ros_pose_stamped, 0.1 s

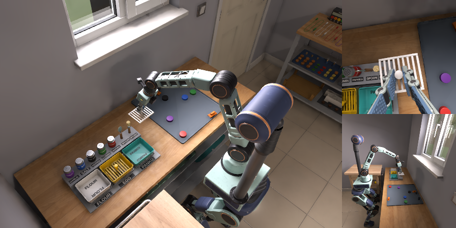R 598 120 217, 34 4 -94, 10 -100 0, 18. Base. Camera -187 792 1364, 42 -50 -76, -74 -67 4
pose: {position: {x: 0.5982, y: 0.1203, z: 0.2171}, orientation: {x: -0.984, y: -0.049, z: -0.174, w: 0.009}}
gripper: {position: 0.0179}
base: {forward: 0.0000, left: 0.0000, turn_left: 0.000}

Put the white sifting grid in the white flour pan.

pose: {position: {x: 0.5867, y: 0.1728, z: 0.2181}, orientation: {x: -0.984, y: -0.049, z: -0.173, w: 0.011}}
gripper: {position: 0.0000}
base: {forward: -0.0001, left: 0.0000, turn_left: 0.000}
